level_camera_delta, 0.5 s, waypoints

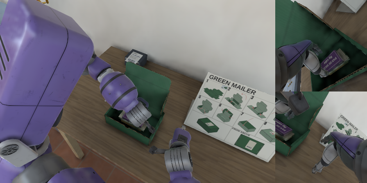R 199 672 281, 8 98 16, 44 -17 88, 96, tips 15 -12 123, 24 104 125, 6 106 125, -10 40 66. L 33 687 430, -33 93 18, -48 0 -88, 72, tips 15 -3 124, 23 -91 126, 6 -90 125, -10 -40 66. Base. Camera 788, 5 77 64, 100 -6 0

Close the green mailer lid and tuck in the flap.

R500499500500500499500t500500500i500502499m500501501r500500500 L500471500500500500499t500500500i500500500m500501500r500500499 B500500500
